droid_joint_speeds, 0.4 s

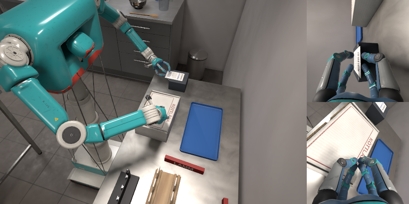R joints 43 26 -47 74 79 -58 41, 508 -52 141, 8 66 -74, 99 -14 -2, 6, tips 0 -10 123, 9 0 123, 0 10 123, -10 0 123. L joints 4 53 -43 77 16 33 79, 438 347 82, 78 -59 -18, -56 -55 -62, 31, tips 0 21 124, 22 0 124, 0 -24 123, -22 0 124. Torso joints 660. Base. Camera 641 -674 915, -19 66 -73, 96 27 0

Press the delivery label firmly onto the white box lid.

[0.00, 0.00, 0.00, 0.00, 0.00, 0.00, 0.00, 0.96, 0.000, 0.000, 0.000, 0.000, 0.000, 0.000, 0.000, 0.000, 0.000, 0.000, 0.000, 0.000, 0.06, -0.03, -0.03, -0.06, -0.01, 0.00, 0.03, 0.89, 0.000, -0.018, -0.002, -0.020, 0.000, -0.002, 0.000, 0.016, -0.002, 0.019, 0.000, -0.002, 0.000, 0.000, 0.000, 0.000]
